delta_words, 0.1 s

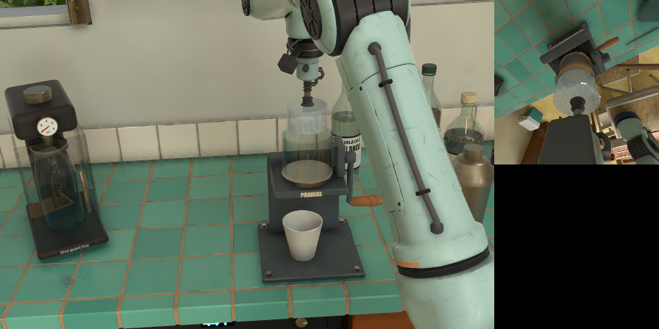R 91 411 1030, 0 100 0, 98 0 -22, 0. Camera 738, -2 46 89, 100 5 0

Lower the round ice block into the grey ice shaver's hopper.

R down 25 near 1 tipaway 0
